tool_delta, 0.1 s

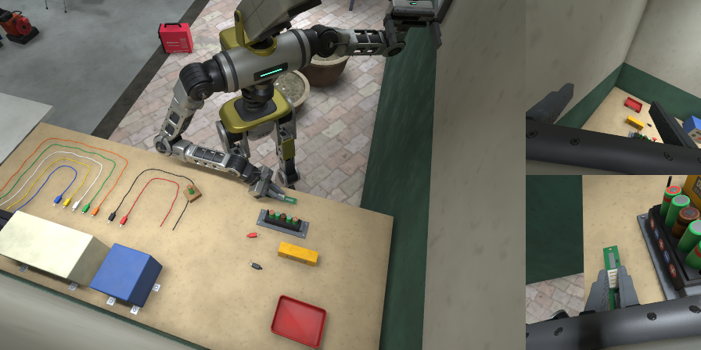R 44 1021 537, 73 64 -23, -30 1 -95, 15. L 390 517 721, 1 22 -97, -100 -9 -3, 110. Base. Camera 1053, -2 85 52, 100 2 0

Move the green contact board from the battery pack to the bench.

R491500508500500500485 L500500500 B500500500
